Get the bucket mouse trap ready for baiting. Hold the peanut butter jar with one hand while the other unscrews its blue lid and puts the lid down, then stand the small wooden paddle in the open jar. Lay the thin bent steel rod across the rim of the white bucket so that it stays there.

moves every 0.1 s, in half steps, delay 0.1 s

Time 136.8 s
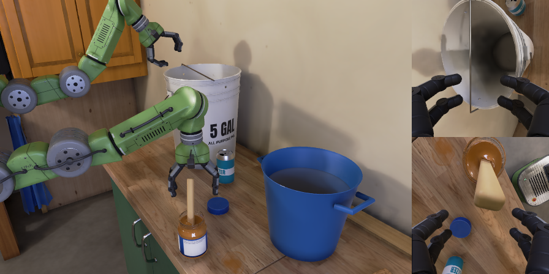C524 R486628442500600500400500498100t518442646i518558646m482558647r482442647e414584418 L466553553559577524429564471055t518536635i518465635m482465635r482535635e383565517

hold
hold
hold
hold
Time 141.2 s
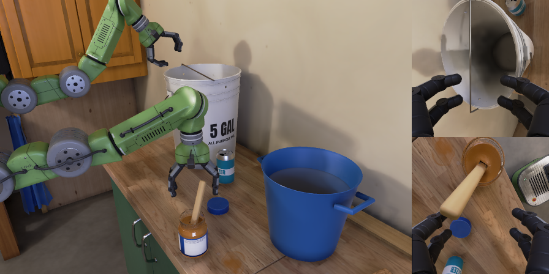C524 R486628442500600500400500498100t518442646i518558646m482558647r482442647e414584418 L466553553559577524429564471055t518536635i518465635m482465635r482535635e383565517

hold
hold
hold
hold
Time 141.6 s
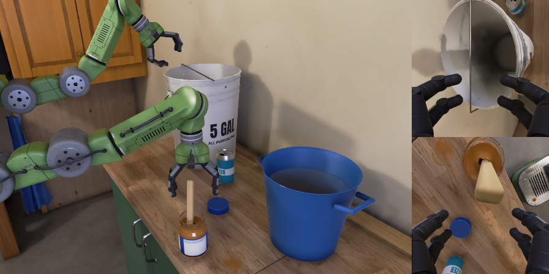C524 R486628442500600500400500498100t518442646i518558646m482558647r482442647e414584418 L466553553559577524429564471055t518536635i518465635m482465635r482535635e383565517

hold
hold
hold
hold
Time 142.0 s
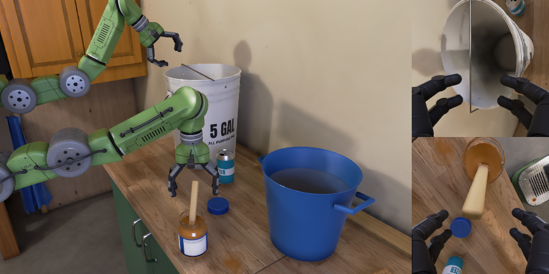C524 R486628442500600500400500498100t518442646i518558646m482558647r482442647e414584418 L466553553559577524429564471055t518536635i518465635m482465635r482535635e383565517

hold
hold
hold
hold
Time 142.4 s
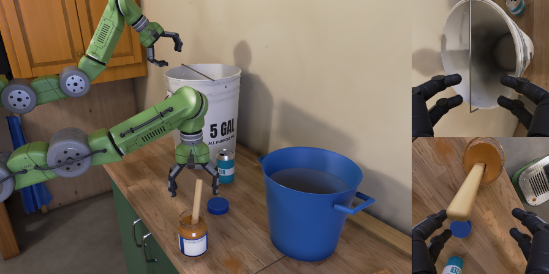C524 R486628442500600500400500498100t518442646i518558646m482558647r482442647e414584418 L466553553559577524429564471055t518536635i518465635m482465635r482535635e383565517

hold
hold
hold
hold
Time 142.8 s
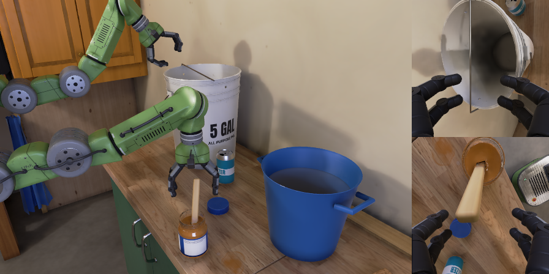C524 R486628442500600500400500498100t518442646i518558646m482558647r482442647e414584418 L466553553559577524429564471055t518536635i518465635m482465635r482535635e383565517

hold
hold
hold
hold
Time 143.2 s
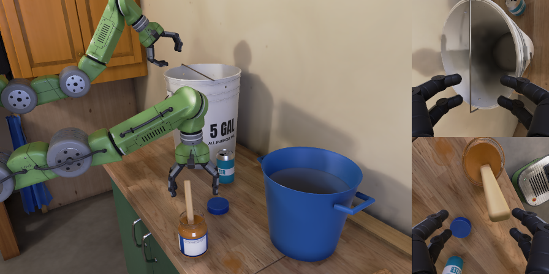C524 R486628442500600500400500498100t518442646i518558646m482558647r482442647e414584418 L466553553559577524429564471055t518536635i518465635m482465635r482535635e383565517

hold
hold
hold
hold
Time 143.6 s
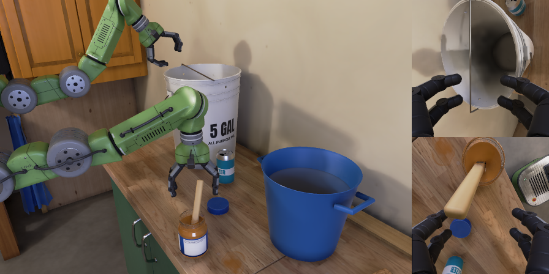C524 R486628442500600500400500498100t518442646i518558646m482558647r482442647e414584418 L466553553559577524429564471055t518536635i518465635m482465635r482535635e383565517

hold
hold
hold
hold
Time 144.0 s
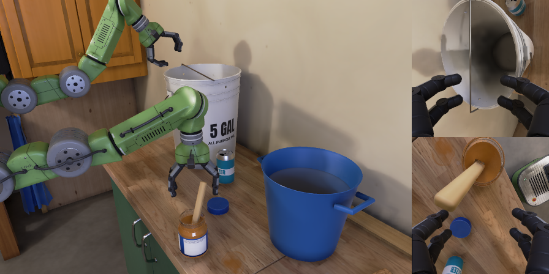C524 R486628442500600500400500498100t518442646i518558646m482558647r482442647e414584418 L466553553559577524429564471055t518536635i518465635m482465635r482535635e383565517

hold
hold
hold
hold
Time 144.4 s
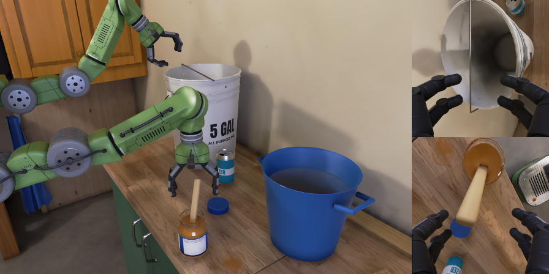C524 R486628442500600500400500498100t518442646i518558646m482558647r482442647e414584418 L466553553559577524429564471055t518536635i518465635m482465635r482535635e383565517

hold
hold
hold
hold
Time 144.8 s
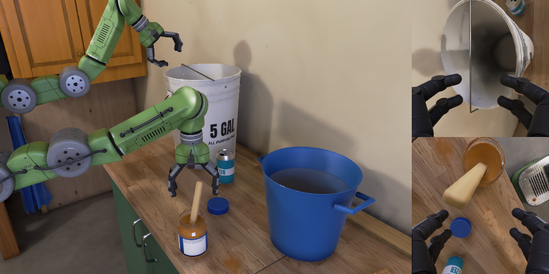C524 R486628442500600500400500498100t518442646i518558646m482558647r482442647e414584418 L466553553559577524429564471055t518536635i518465635m482465635r482535635e383565517

hold
hold
hold
hold
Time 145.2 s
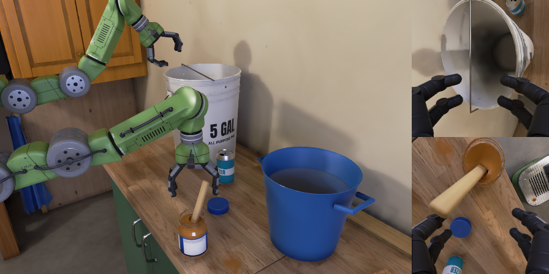C524 R486628442500600500400500498100t518442646i518558646m482558647r482442647e414584418 L466553553559577524429564471055t518536635i518465635m482465635r482535635e383565517

hold
hold
hold
hold
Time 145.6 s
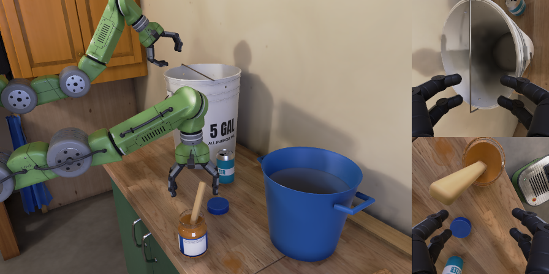C524 R486628442500600500400500498100t518442646i518558646m482558647r482442647e414584418 L466553553559577524429564471055t518536635i518465635m482465635r482535635e383565517

hold
hold
hold
hold
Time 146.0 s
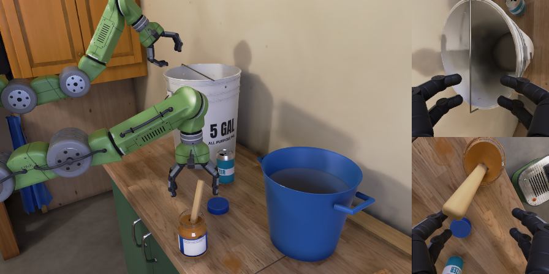C524 R486628442500600500400500498100t518442646i518558646m482558647r482442647e414584418 L466553553559577524429564471055t518536635i518465635m482465635r482535635e383565517

hold
hold
hold
hold
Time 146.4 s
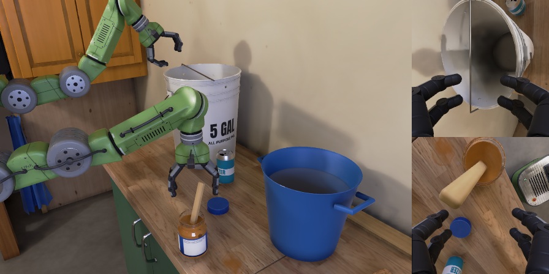C524 R486628442500600500400500498100t518442646i518558646m482558647r482442647e414584418 L466553553559577524429564471055t518536635i518465635m482465635r482535635e383565517

hold
hold
hold
hold
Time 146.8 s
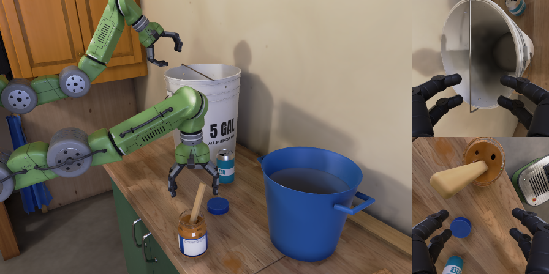C524 R486628442500600500400500498100t518442646i518558646m482558647r482442647e414584418 L466553553559577524429564471055t518536635i518465635m482465635r482535635e383565517

hold
hold
hold
hold
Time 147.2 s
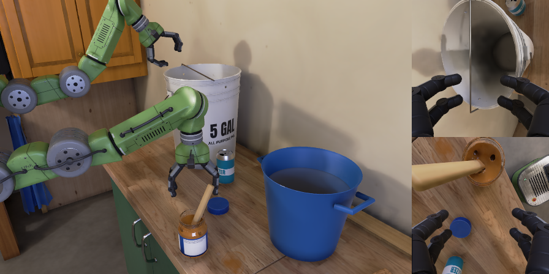C524 R486628442500600500400500498100t518442646i518558646m482558647r482442647e414584418 L466553553559577524429564471055t518536635i518465635m482465635r482535635e383565517

hold
hold
hold
R499496496500506500500t500506500i500495500m500495500r500504500
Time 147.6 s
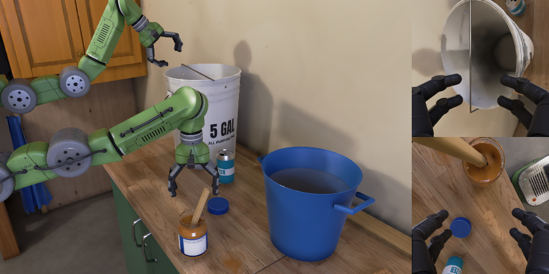C524 R486628442500600500400500498100t518442646i518558646m482558647r482442647e414584418 L466553553559577524429564471055t518536635i518465635m482465635r482535635e383565517

R502492490500514500500t500507500i500494500r500505500
R507488481500526500500t500505500i500494500m500495500r500505500
R512484474500538500500i500494500m500495500r500505500
R517478467500548500500i500494500m500495500r500505500
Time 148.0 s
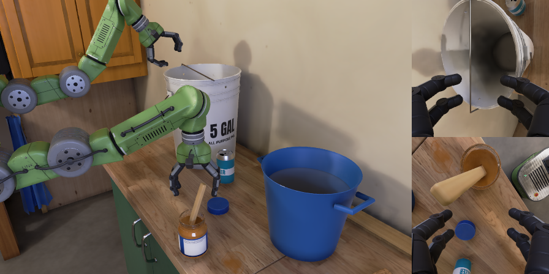C524 R487626439500600500401500512088t518448646i518552646m482553646r482447647e415583417 L466553553559577524429564471055t518536635i518465635m482465635r482535635e383565517

R519476463499554498500t500501500i500494500m500495500r500505500
R517478465499552498500t500503500i500494500m500495500r500505500
R513480471502546499500t500499500i500494500m500495500r500505500
R508486478500532500500i500495500m500495500r500505500
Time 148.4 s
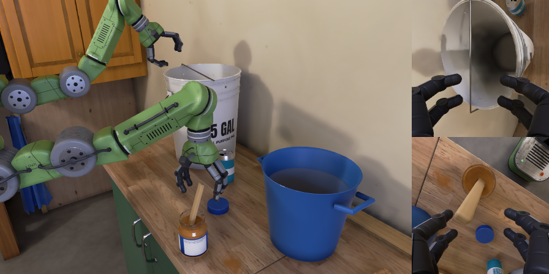C524 R492622432500600500412500548079t518450646i518545646m482547646r482453647e419582414 L466553553559577524429564471055t518536635i518465635m482465635r482535635e383565517

R503490487500518500500i500495500m500495500r500505500
R501494494500510500500i500495500m500495500r500505500
Ri500495500m500495500r500505500
Ri500495500m500495500r500505500
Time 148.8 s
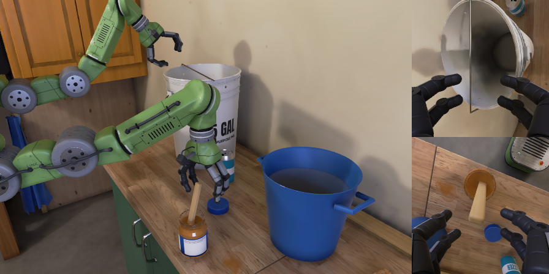C524 R493620430500600500420500559075t518447647i518539646m482541646r482459647e421581413 L466553553559577524429564471055t518536635i518465635m482465635r482535635e383565517

Ri500495500m500495500r500505500
Ri500495500m500495500r500505500
Ri500495500m500495500r500505500
Ri500495500m500495500r500505500
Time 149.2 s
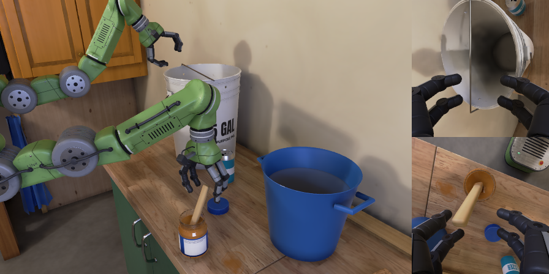C524 R493620430500600500420500559070t518447647i518533646m482535646r482465647e421581413 L466553553559577524429564471055t518536635i518465635m482465635r482535635e383565517

Ri500495500m500495500r500505500
Ri500495500m500495500r500505500
Ri500495500m500495500r500505500
Ri500496500m500495500r500505500
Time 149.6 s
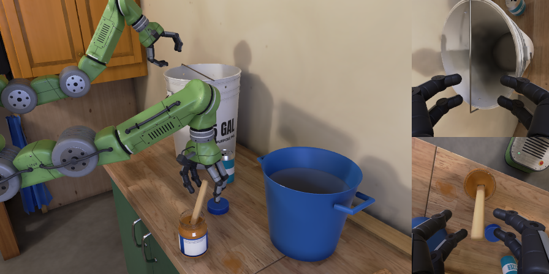C524 R493620430500600500419500559064t518447647i518527646m482529647r482470647e421581413 L466553553559577524429564471055t518536635i518465635m482465635r482535635e383565517

Ri500496500m500495500r500505500
Ri500496500m500495500r500505500
Ri500496500m500495500r500505500
Ri500496500m500495500r500505500
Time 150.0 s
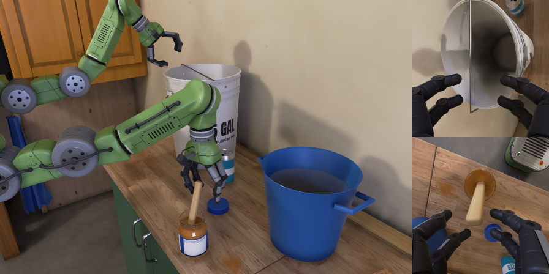C524 R493620430500600500419500559059t518447647i518523646m482523646r482476647e421581413 L466553553559577524429564471055t518536635i518465635m482465635r482535635e383565517

Ri500496500m500495500r500505500
Ri500496500m500495500r500505500
Ri500496500m500495500r500505500
Ri500496500m500495500r500505500
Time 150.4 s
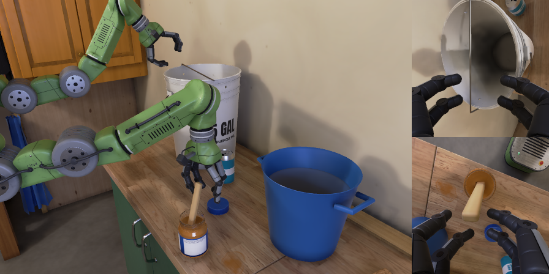C524 R493620430500600500419500559054t518447647i518518646m482517647r482482647e421581413 L466553553559577524429564471055t518536635i518465635m482465635r482535635e383565517

Ri500496500m500495500r500505500
Ri500496500m500495500r500505500
Ri500496500m500495500r500505500
Ri500496500m500495500r500505500
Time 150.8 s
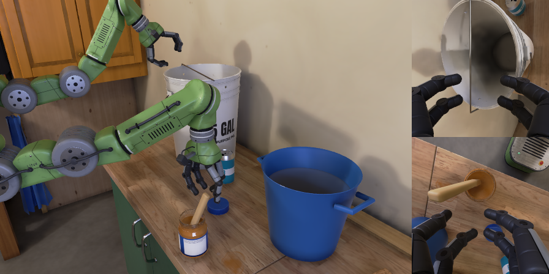C524 R493620430500600500419500559050t518447647i518514646m482512647r482487647e421581413 L466553553559577524429564471055t518536635i518465635m482465635r482535635e383565517

Ri500496500m500495500r500505500
Ri500495500m500495500r500505500
Ri500495500m500496500r500504500
Ri500495500
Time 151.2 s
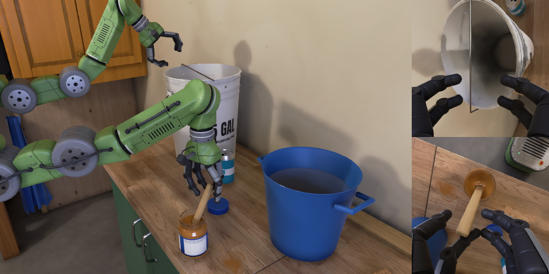C524 R493620430500600500419500559045t518447647i518508646m482507647r482493647e421581413 L466553553559577524429564471055t518536635i518465635m482465635r482535635e383565517

Rt500509500i500495498m500493497r500507497
Rt500518499i500485492m500482490r500519490
Rt500505500i500499500m500498499r500503499
Rt500504500i500505503
